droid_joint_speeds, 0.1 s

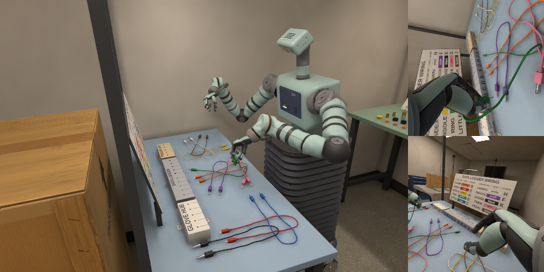R joints 26 32 24 124 113 -114 62, 434 -247 1059, 0 64 -77, 94 25 21, 14, tips 13 21 104, 13 58 105, 5 37 63. L joints 50 66 -45 131 59 -82 36, 482 194 969, 45 35 -82, -62 79 0, 2, tips 15 -29 104, 13 -49 105, 6 -38 53. Torso joints 248. Base. Camera 885 1137 1535, -25 -88 -40, -95 30 -5

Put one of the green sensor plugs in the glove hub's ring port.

[-0.03, 0.01, 0.06, -0.02, 0.05, 0.00, -0.05, 0.82, 0.000, 0.000, 0.000, 0.000, 0.000, 0.000, 0.000, 0.000, 0.000, 0.05, -0.05, -0.03, 0.02, 0.02, -0.10, 0.06, 1.00, 0.000, 0.000, 0.000, 0.000, 0.000, 0.000, 0.000, 0.000, 0.000, 0.000, 0.196, 0.183, 0.00]
